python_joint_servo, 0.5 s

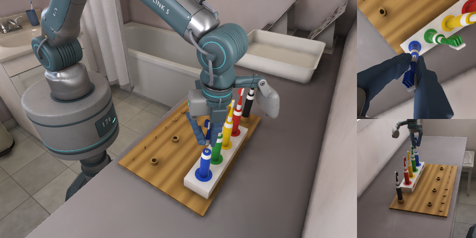R joints 19 38 79 1 63 50, 635 -202 206, 0 2 -100, 93 36 0, 12. Torso joints 189. Camera 667 -603 616, -21 73 -65, 96 28 0
arm.servo_j([0.328, 0.665, 1.371, 0.016, 1.108, 0.869])
arm.gripper.move(0.012)
torso.move(0.189)

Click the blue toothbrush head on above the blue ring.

arm.servo_j([0.327, 0.673, 1.369, 0.013, 1.095, 0.868])
arm.gripper.move(0.000)
